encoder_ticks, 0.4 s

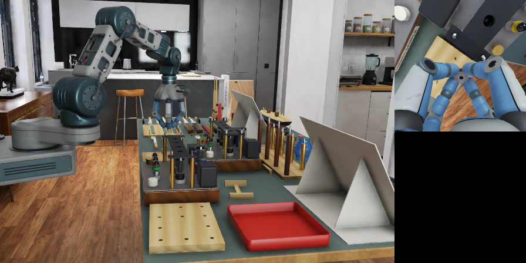R joints 51 -74 27 91 0 62 -125, 552 42 198, 0 0 -100, -85 52 0, 16, tips 0 -16 156, 18 0 157, 0 20 157, -17 0 156. Torso joints 592. Base. Camera -113 -1197 470, 53 82 -21, 84 -54 2
2624,1203,2353,3082,2045,2752,628,16,0,-16,156,18,0,157,0,20,157,-17,0,156,592,0,0,2048

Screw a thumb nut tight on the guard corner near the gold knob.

2664,1175,2298,3127,2051,2766,426,2,0,6,144,-14,0,135,0,-14,134,14,0,135,592,0,0,2048
